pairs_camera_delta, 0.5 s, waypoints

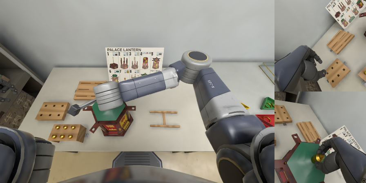R -149 47 517, -1 54 84, -50 -73 47, 20, tips 14 29 124, 23 64 125, 6 64 125, -10 42 56, -22 41 51. L -560 19 479, -1 54 84, -26 81 -52, 11, tips 15 -28 125, 15 -66 126, 6 -43 74, -10 -40 66, -21 -39 60. Base. Head 0 57. Camera 749, 0 -54 -84

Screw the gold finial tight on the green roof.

R: position x=+0 y=-1 z=+0 rotation rx=+0.0 ry=-5.1 rz=-8.7 grip=+3 thumb thumb_x=+0 thumb_y=-3 thumb_z=+0 index index_x=+0 index_y=+2 index_z=+0 middle middle_x=+0 middle_y=+2 middle_z=+0 ring ring_x=+0 ring_y=-1 ring_z=+0 little little_x=+0 little_y=+0 little_z=+0 | L: position x=+0 y=+0 z=+0 rotation rx=+0.1 ry=+0.0 rz=+0.0 grip=-1 thumb thumb_x=+0 thumb_y=+0 thumb_z=+0 index index_x=+0 index_y=+0 index_z=+0 middle middle_x=+0 middle_y=+0 middle_z=+0 ring ring_x=+0 ring_y=+0 ring_z=+0 little little_x=+0 little_y=+0 little_z=+0 | base forward=+0 left=+0 turn_left=+0.0 | head pan=+0.1 tilt=-0.1
